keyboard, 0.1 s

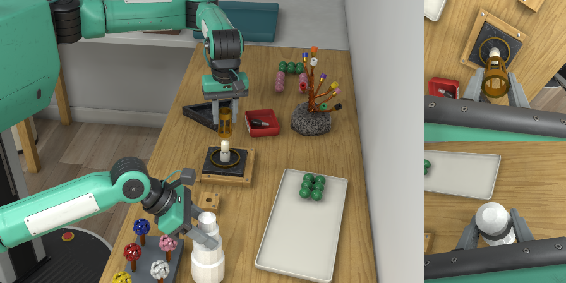R -15 787 780, 71 71 2, 4 0 -100, 48. L 23 757 1164, -1 100 0, -99 -1 -15, 36. Camera 924, -1 58 81, 100 1 0

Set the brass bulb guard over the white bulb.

R> x10 L> f1 q10 x9
